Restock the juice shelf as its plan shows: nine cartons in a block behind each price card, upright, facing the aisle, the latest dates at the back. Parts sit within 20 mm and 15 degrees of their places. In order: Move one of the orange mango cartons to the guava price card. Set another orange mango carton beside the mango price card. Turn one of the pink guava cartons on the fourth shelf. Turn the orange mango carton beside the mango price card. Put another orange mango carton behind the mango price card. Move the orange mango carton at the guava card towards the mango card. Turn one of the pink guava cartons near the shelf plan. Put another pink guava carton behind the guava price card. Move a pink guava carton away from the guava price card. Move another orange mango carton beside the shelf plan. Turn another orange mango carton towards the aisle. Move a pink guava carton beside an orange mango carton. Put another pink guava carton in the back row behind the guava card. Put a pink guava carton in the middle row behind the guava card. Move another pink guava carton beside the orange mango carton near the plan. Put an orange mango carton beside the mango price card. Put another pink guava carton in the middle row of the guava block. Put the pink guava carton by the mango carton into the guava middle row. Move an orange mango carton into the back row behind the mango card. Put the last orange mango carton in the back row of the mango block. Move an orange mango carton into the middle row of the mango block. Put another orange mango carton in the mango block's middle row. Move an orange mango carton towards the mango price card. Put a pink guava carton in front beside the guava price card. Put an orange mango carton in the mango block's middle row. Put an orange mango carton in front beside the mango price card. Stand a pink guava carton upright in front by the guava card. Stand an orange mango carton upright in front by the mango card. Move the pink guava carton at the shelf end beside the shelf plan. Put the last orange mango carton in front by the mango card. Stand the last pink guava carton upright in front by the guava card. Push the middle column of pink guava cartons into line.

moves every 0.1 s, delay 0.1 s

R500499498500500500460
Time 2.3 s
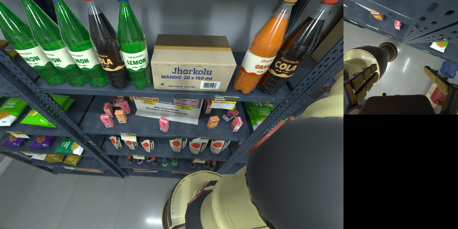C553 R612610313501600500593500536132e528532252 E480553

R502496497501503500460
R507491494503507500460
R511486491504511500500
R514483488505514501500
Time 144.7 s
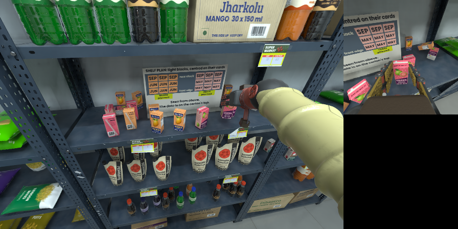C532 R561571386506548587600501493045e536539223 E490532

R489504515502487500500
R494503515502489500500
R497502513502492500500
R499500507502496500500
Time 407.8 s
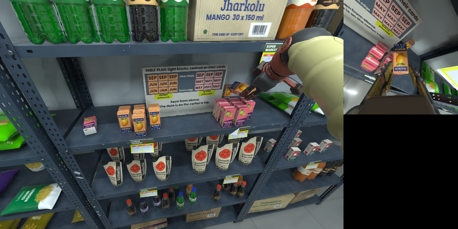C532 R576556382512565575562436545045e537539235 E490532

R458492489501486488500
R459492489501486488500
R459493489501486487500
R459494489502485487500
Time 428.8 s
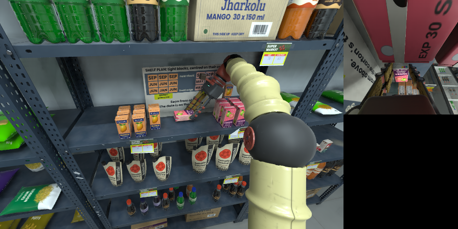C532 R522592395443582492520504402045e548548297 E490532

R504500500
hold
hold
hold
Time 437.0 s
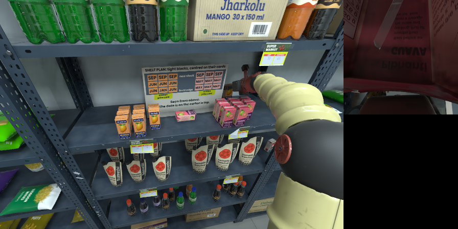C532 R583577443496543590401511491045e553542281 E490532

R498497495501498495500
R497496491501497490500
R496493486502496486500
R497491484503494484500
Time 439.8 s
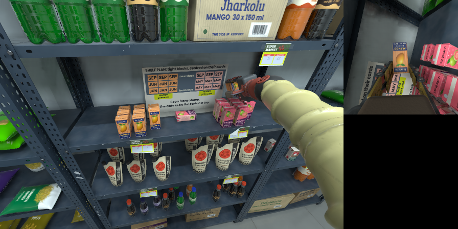C532 R570562407503532595538587469045e539540241 E490532

R489497488500493483500
R489497488500493482500
R489497488500493482500
R489498489500493483500
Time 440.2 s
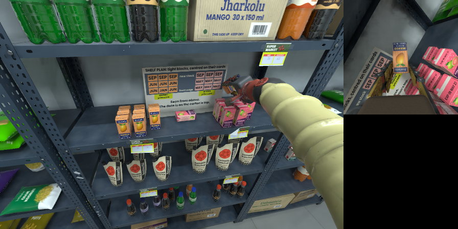C532 R565562403502532595563573474045e538541235 E490532

R488497489500493483500
R488497489500493482500
R488497489500493482500
R489498489500493483500
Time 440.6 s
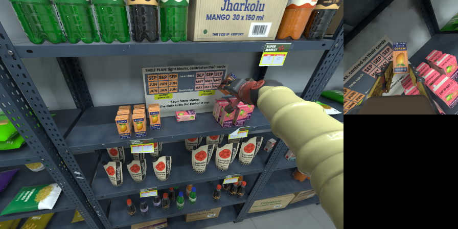C532 R560561398500532595583553482045e537542230 E490532

R489498489500493483500
R488498490500492482500
R488498490500492482500
R488498490500493483500
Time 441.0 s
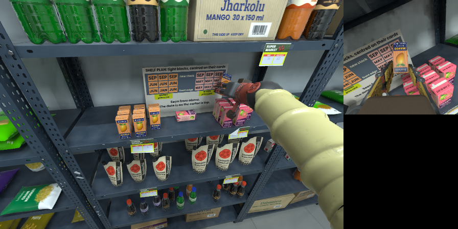C532 R555561394499532595595529492045e537544226 E490532

R488498490500493483500
R489498490501492483500
R489499490501492483500
R488499490501492483500
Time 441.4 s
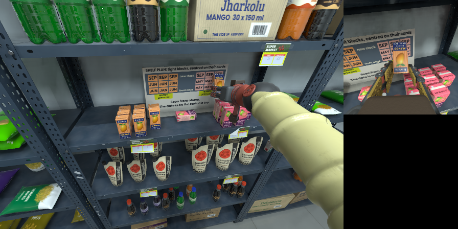C532 R549561390496532595600502503045e538545221 E490532

R488499491501492483500
R490499491501493484500
R494498494500496490500
hold
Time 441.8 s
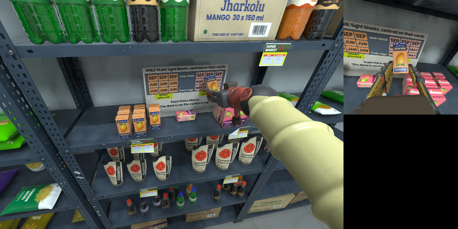C532 R544561387494532594596476514045e538547218 E490532

hold
hold
R501498498501500500500
R501498498
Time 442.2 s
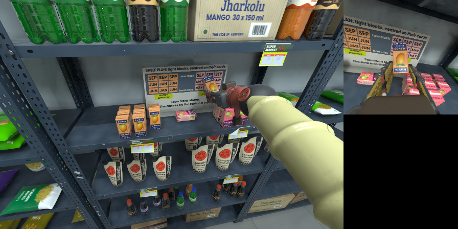C532 R543562386494533594595474515045e539547217 E490532

R498498497501498496500
R493499494501495489500
R490499491501493484500
R489499490501492483500
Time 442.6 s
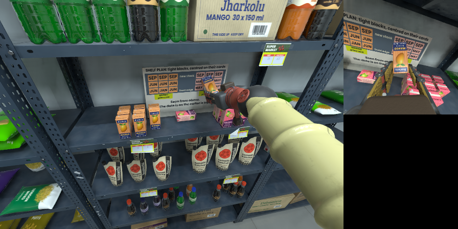C532 R542562385493533594592466519045e539547216 E490532

R489499490501492483500
R488500491502492483500
R488500491502492483500
R489501491501492483500
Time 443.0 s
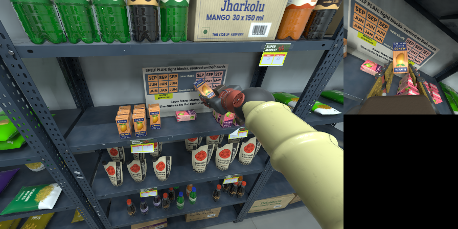C532 R536562382491533594577442528045e540549213 E490532

R489500491501492483500
R489499490502492483500
R489500490502492483500
R489501491502492484500
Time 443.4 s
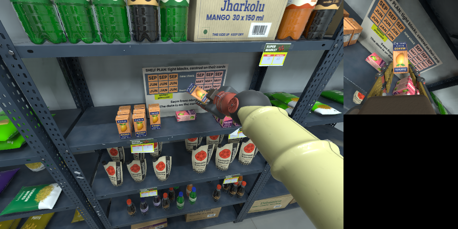C532 R531563378489534593555424534045e543550210 E490532

R489501491502492484500
R489500491502492483500
R489500491502492483500
R489500491502492483500
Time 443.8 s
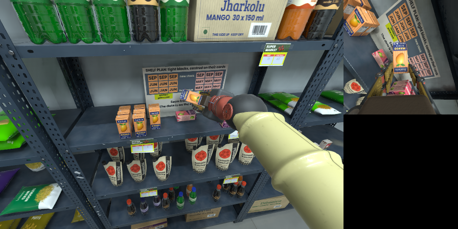C532 R526564374487535593529412537045e545551207 E490532

R489501491502492483500
R489500490502492484500
R489500491502492484500
R489501491502492483500
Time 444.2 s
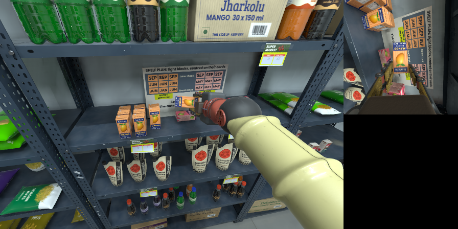C532 R520565371485536592500407537045e549552205 E490532

R489501491502491483500
R489501491502491484500
R489501491502492484500
R489501492502492483500
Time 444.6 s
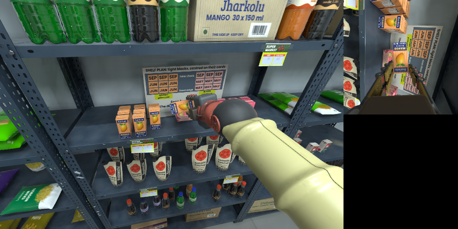C532 R515566367483538591472410532045e552553204 E490532

R489501492502492483500
R488501492502491483500
R488501492502491483500
R488501492502492484500
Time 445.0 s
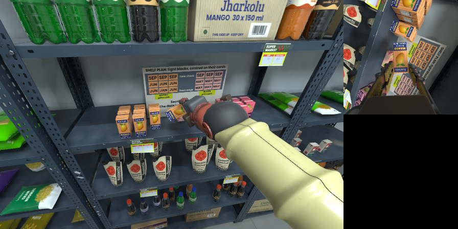C532 R510567364482540590445420525045e556553205 E490532

R487501493502492484500
R486501494502491483500
R485502495502491483500
R485502495503492484500
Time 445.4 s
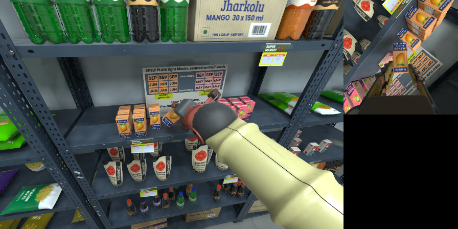C532 R503569362482542589424437514045e561552207 E490532

R484503495503492484500
R483502496503492483500
R482502497502492483500
R482503498503491484500
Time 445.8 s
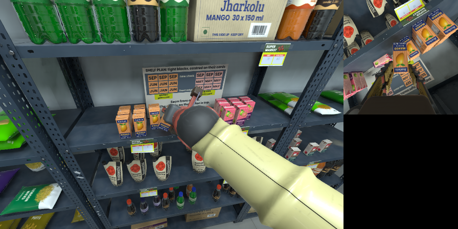C532 R496571360483543589409459502045e564552212 E490532

R482503498503491484500
R482503498503492484500
R483503499503494486500
R486505500502495490500
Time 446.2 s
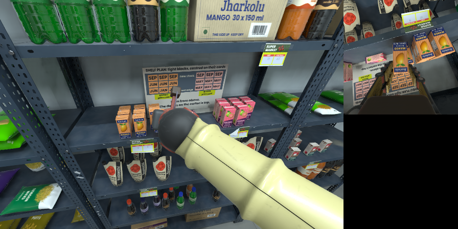C532 R487572360483544588402484489045e565550218 E490532

R492502499501496494500
R498499499501498497500
hold
R502499499
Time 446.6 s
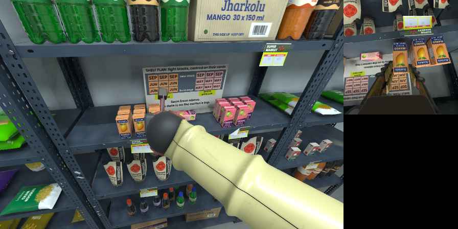C532 R483574360483544588401495484045e565549221 E490532

hold
hold
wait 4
R503498499
R504498499
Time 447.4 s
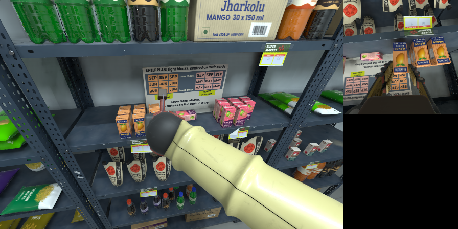C532 R483574360483544588401495484045e565549221 E490532

hold
hold
R501498500
R497500501501499497500
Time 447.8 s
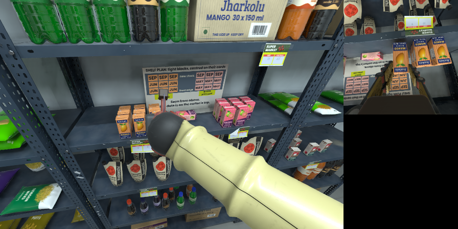C532 R484574360483544588401495484045e565549221 E490532

R494504503501498495500
R493507505501498496500
R494508506500499499510
R498505503500500500505
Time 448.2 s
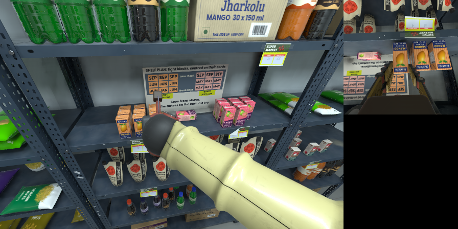C532 R481577362484544588402501482045e563548224 E490532

hold
hold
hold
hold
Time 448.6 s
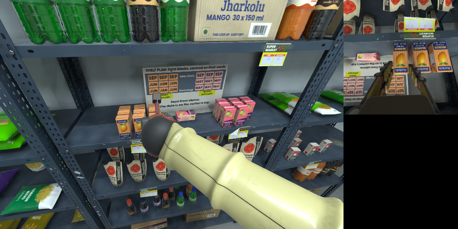C532 R480578363484544588402501482050e562548225 E490532

hold
hold
R502496494
R503494488
R504492484
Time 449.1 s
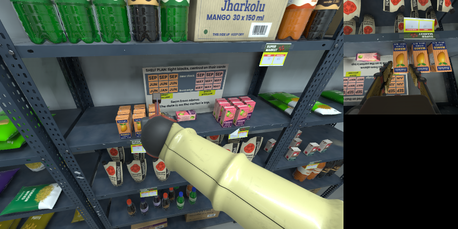C532 R480578361484544588402501482050e563548224 E490532

R504490484
R505487489499503500500
R506486497498506501518
R507486505498510501500
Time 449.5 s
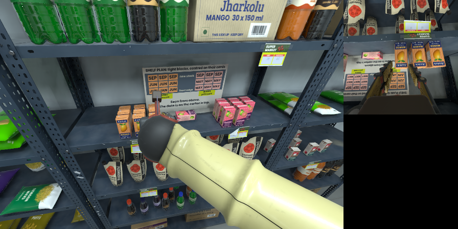C532 R482573356486544589401500485050e567549223 E490532

R508485511499513501500
R509488517499515501500
R510491520498517501500
R510494522498519501500
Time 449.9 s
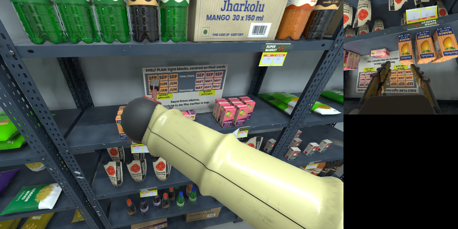C532 R485569362503547588400498505066e561546229 E490532

R510496523499519500500
R510498523499518500500
R511498522499518501500
R510499520499519501500
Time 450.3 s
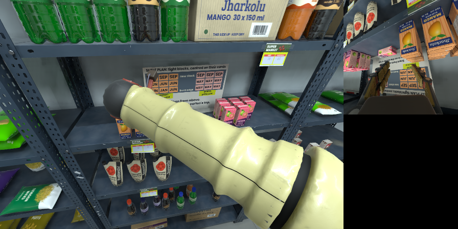C532 R489568372527550582405498532068e548542241 E490532

R509501519499519500500
R508504519498518500500
R509505518498518501500
R509506516499518501500
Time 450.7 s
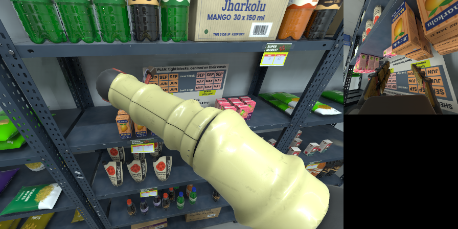C532 R493569381548553570418498557068e534542255 E490532

R508508515499518500500
R508510514498518501500
R508509512498518502500
R508509510498518502500
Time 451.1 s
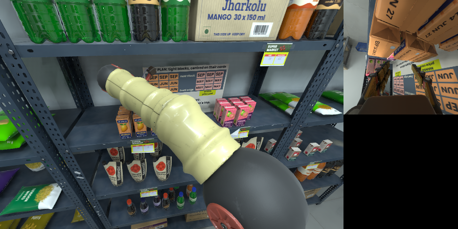C532 R496574387563557553437499577068e522545270 E490532

R508508508498518503500
R509508506498517504500
R510508504498517504500
R509509502498516505500
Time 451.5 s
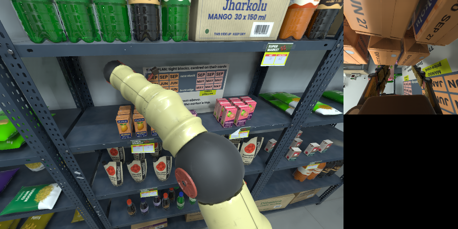C532 R499578391572562532460499591068e513550284 E490532

R506509501499514505500
R503508501499511505500
R500508500498508504500
R500505500499504503500
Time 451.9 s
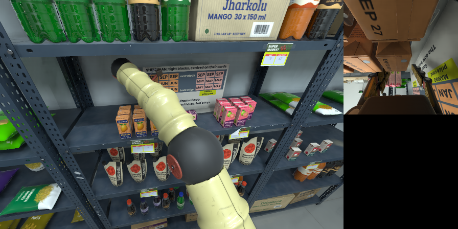C532 R500582392571568517478499598068e509555294 E490532

R501501499500501501500
hold
hold
hold
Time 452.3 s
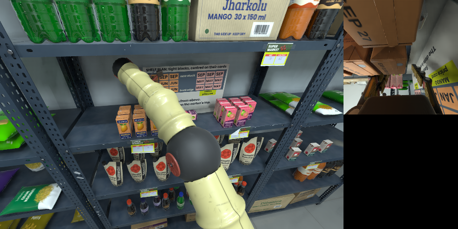C532 R500584392571569514481499598068e509556296 E490532

R501499500
hold
hold
R503501499499501502500
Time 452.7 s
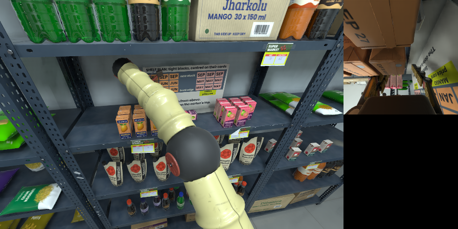C532 R500584392571569514480500598068e509556296 E490532

R505505500499502504500
R506508500499501505500
R507509499499500506500
R508508499498500507500e506502503
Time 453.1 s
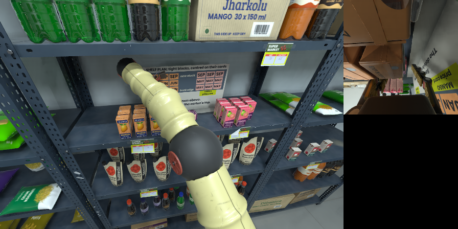C532 R501587392567573512482500598068e510556296 E490532

R508509500498500508500e507503504
R507508501499500507500e506502503
R505504500500500505500
hold
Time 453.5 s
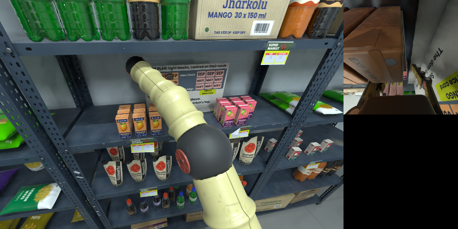C532 R504590393559580511482500598068e514554295 E490532

R502499498
hold
R502499499500500500460
R501498499500500500460
R501498499500500500460
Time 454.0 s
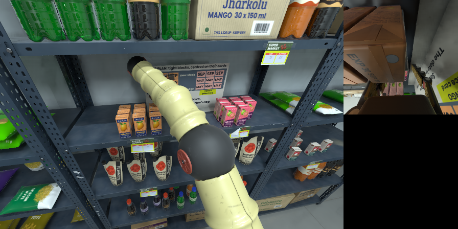C532 R504590393558581511482500598068e515554295 E490532

hold
hold
R502499499500500500460
R502499499500500500460
R502498499500500500460
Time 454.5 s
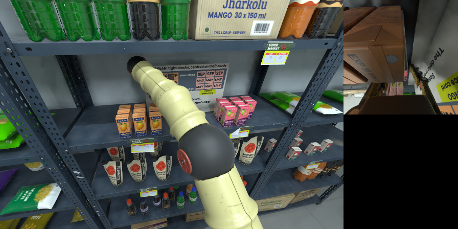C532 R504591393558581511482500598052e515554295 E490532

R501498499500500500460
R501498499500500500490
R501498499500500500490
R502498499500500500490
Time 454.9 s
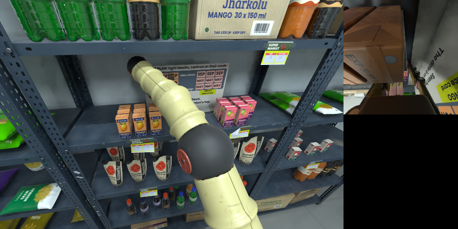C532 R504591393558581510482500598045e515554295 E490532

R502496498501500499500
R502492498501500496500
R501489498501500494500
R501488499502500493500
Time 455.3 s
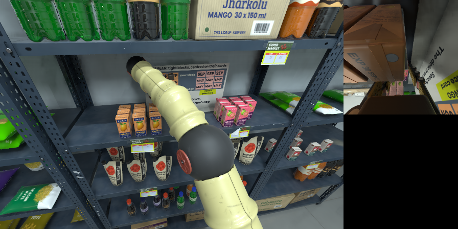C532 R504589393560579511482500598045e514554295 E490532

R502490499502500495500
R502494498
hold
R502498499500500499500
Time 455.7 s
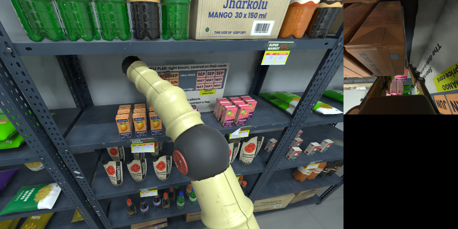C532 R505586393565575512482499598045e513554295 E490532

hold
R501498499
hold
R503498496503501501500
